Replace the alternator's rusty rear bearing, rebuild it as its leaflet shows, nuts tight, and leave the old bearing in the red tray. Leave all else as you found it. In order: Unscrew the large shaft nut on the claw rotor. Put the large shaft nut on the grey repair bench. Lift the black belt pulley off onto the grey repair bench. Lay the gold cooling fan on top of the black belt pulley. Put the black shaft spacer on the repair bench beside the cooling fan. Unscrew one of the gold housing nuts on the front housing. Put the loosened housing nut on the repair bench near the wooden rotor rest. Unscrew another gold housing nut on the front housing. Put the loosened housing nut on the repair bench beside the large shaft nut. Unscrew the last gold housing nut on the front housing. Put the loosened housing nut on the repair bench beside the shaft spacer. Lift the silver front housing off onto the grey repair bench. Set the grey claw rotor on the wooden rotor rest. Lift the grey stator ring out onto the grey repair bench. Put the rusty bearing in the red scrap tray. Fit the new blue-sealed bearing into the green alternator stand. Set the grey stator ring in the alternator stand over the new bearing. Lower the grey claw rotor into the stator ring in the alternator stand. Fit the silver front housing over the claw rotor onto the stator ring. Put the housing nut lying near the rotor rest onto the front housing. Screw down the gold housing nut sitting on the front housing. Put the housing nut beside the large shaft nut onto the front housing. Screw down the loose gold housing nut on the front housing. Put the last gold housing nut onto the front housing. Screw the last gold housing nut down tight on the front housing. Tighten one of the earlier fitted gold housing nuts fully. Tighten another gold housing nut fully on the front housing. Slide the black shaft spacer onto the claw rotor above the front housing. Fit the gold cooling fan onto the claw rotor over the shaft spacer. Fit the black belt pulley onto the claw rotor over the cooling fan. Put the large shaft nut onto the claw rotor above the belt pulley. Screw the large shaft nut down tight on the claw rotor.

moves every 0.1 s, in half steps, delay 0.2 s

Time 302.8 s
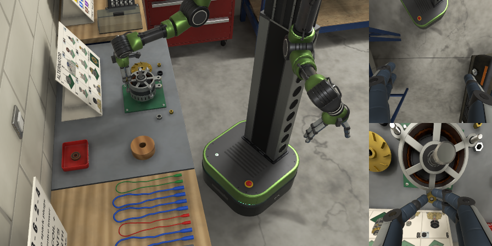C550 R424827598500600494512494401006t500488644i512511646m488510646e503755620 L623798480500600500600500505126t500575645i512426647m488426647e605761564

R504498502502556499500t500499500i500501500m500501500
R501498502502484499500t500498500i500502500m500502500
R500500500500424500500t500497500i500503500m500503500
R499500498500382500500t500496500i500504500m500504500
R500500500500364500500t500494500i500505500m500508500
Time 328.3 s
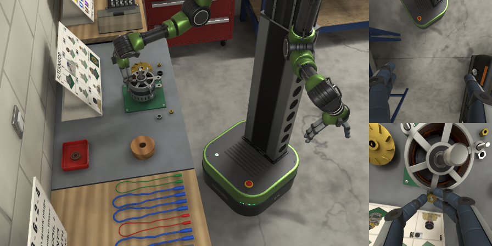C550 R424828597502600495532495405009t500486647i512514647m488512648e505756620 L623798480500600500600500505126t500575645i512426647m488426647e605761563

R506498501500624500500t500515493i500488495m500490496
R506496501502612499500t500509496i500493497m500494497
R503496500502576499500t500501500i500499500m500499500
R503498500500528497500t500498501i500502501m500502501
R500498500499470498500t500496501i500503500m500503501
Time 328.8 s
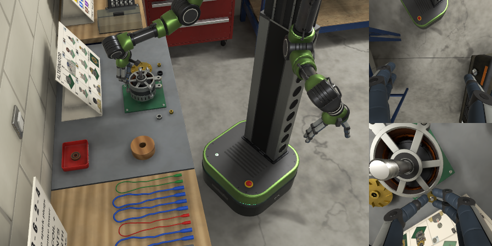C550 R424828598497600496454495412007t500488645i512513647m488511646e495751618 L623798480500600500600500505126t500575645i512426647m488426647e605761563

R500498500500436500500t500499500i500494500m500501500
R501500502500444500500t500502499i500497499m500499499
Rt500508497i500494498m500494498
Rt500513495i500492496m500491497
R501498502500508500500t500511496i500493497
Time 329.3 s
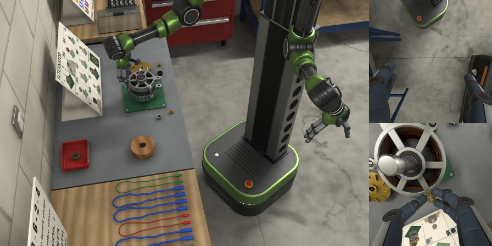C550 R424828597499600495477495403009t500486645i512512647m488512646e497752618 L623798480500600500600500505126t500575645i512426647m488426647e605761563

R503498500498542501500
R504498499500566500500t500506498i500495498m500495498
R504498499500556500500t500501500i500499500m500499500
R503498500t500499500i500501500m500502500
Rt500497500i500503500m500503500
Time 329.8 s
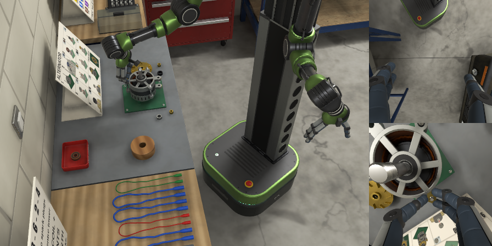C550 R424828597498600496453495412007t500487645i512511646m488511646e494751618 L623798480500600500600500505126t500575645i512426647m488426647e605761563

Rt500496500i500504500m500504500
Rt500494500i500507500m500506500
Rt500494500i500507500m500506500
Rt500494500i500504500m500504500
Rt500495500i500502500
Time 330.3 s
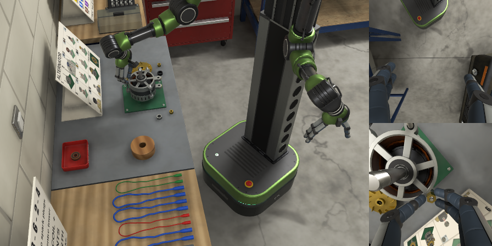C550 R424828597498600496449495414020t500481645i512518647m488517646e494750618 L623798480500600500600500505126t500575645i512426647m488426647e605761563

R501494502500498500500m500501500
R501488502500492500500
R503480500500486500500t500501500
R503474500500478500500t500502500
R504472499500474500500
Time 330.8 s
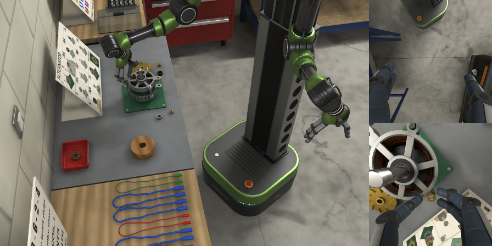C550 R424826597498600496452495412026t500476645i512520647m488520647e494751618 L623798480500600500600500505126t500575645i512426647m488426647e605761563

R505472494501472502500t500502500
R515476480501468502500
R528482463500462500500
R549490441500458500500
R568498423500456500500
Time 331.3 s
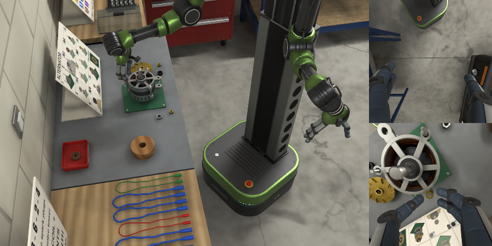C550 R426821594499600496472495404024t500479645i512520647m488520647e499753617 L623798480500600500600500505126t500575645i512426647m488426647e605761564

R575504422500456500500
R571508435500454500500
R562512453500454500500
R558514464499454498500
R552516470497454500500
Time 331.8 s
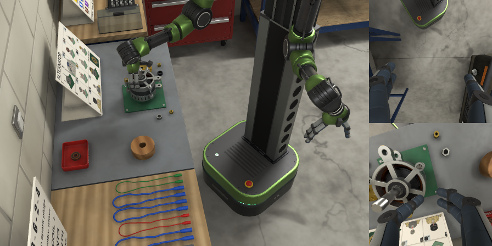C550 R440822580500600496505496400023t500479645i512520647m488520647e510757616 L623798480500600500600500505126t500575645i512426647m488426647e605761563

R553518475497452500500
R557522477500452500500
R559524480500452500500
R562526483500454500500
R561530486498454501500
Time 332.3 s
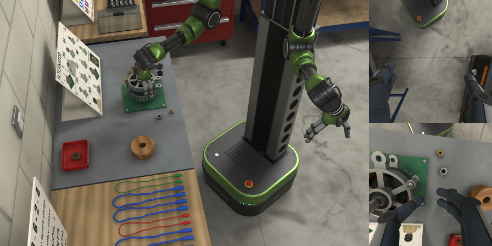C550 R452826574502600496539496408023t500479645i512520647m488520647e519760619 L623798480500600500600500505126t500575645i512426647m488426647e605761563

R564536489498454501500
R563542492498452501500
R565552495500452500500
R565562498500454500500
R560574502499460498500
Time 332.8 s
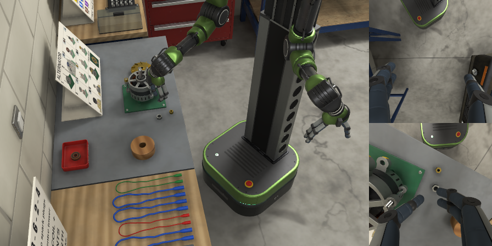C550 R465835571503600497568496427023t500479645i512520647m488520647e529762626 L623798480500600500600500505126t500575645i512426647m488426647e605761563

R548582502499468498500
R534576503499478498500
R518560502
R507538503
hold
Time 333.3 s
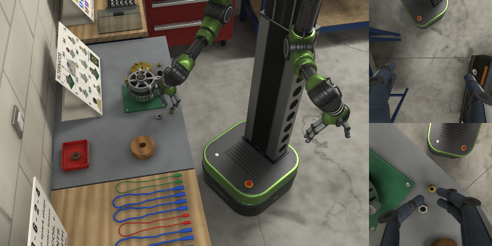C550 R474850571504600498583495444023t500479645i512520647m488520647e532762629 L623798480500600500600500505126t500575645i512426647m488426647e605761563

hold
hold
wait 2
R501502502500498500500
R502506503500496500500
R502514503
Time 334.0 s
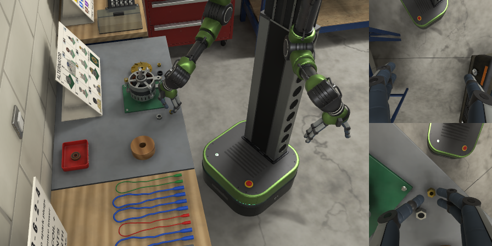C550 R474853571504600497583495444023t500479645i512520647m488520647e531762629 L623798480500600500600500505126t500575645i512426647m488426647e605761563

R502520503
R502520503
R501518502t500503500i500496500m500496500
R501512502t500504500i500495500m500495500
Rt500504500i500495500m500495500
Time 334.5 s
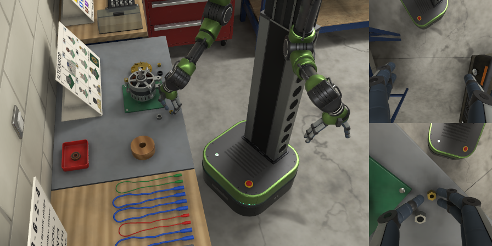C550 R475856572505600498584495446023t500479645i512520647m488520647e531762628 L623798480500600500600500505126t500575645i512426647m488426647e605761563

Rt500504500i500495500m500495500
Rt500504500i500495500m500495500
Rt500504500i500495500m500495500
Rt500499500i500494500m500495500
Ri500500499m500494500
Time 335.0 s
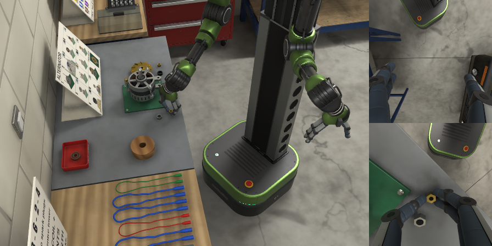C550 R475857572504600498584495446011t500485645i512513647m488513647e530762627 L623798480500600500600500505126t500575645i512426647m488426647e605761563

Rm500494499
Rt500501500i500498499m500498499
Rt500506498i500493498m500495497
R501496502t500511496i500489497m500492496
R501488502t500515494i500488496m500489495
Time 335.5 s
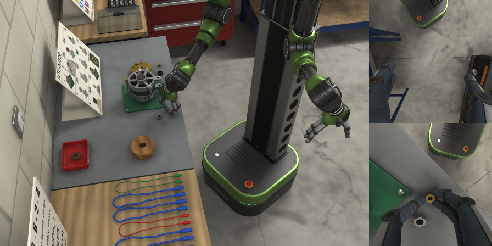C550 R475857572504600498584495446009t500483645i512510646m488509647e530762627 L623798480500600500600500505126t500575645i512426647m488426647e605761563

R500474503498498501500i500490496
R498458504498496501500t500509497i500493498m500493497
R491440509500488500500t500508497i500493497
R482422513500478500500
R474414519500468500500
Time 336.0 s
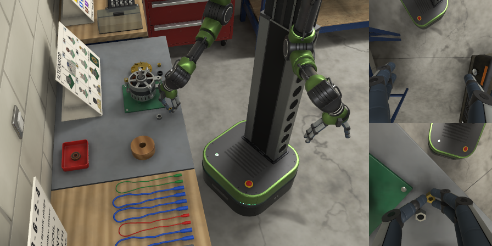C550 R474851572504600497585495448006t500485645i512509647m488508646e532762630 L623798480500600500600500505126t500575645i512426647m488426647e605761563

R466416522500460500500
R461424525500456500500
R460430526501454502500t500509497i500492497
R460438526501452502500t500511496i500491496m500491496
R461444525500452500500t500508497i500493497m500493497
